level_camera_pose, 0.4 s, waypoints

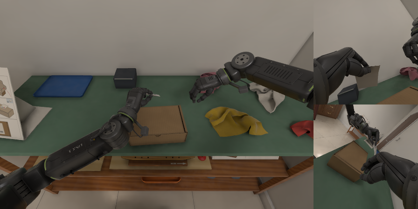R 163 404 418, -24 97 -1, -97 -24 -4, 8, tips 13 29 104, 20 50 105, 5 50 105, -8 33 56, -18 33 50. L -24 363 405, 53 46 71, 4 83 -56, 0, tips 13 -35 104, 14 -43 105, 5 -38 53, -9 -36 47, -18 -35 43. Base. Head 0 46. Camera 547, 0 72 70, 100 0 0
R541601354476597499403476496008t500500500i500500500m500500500r500500500l500500500 L494591351553546571504583444000t500500500i500500500m500500500r500500500l500500500 B500500500 E500500

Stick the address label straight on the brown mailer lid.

Rt500499500 L505597337552546572504583444000t502493498i501508497r501501501l500501501
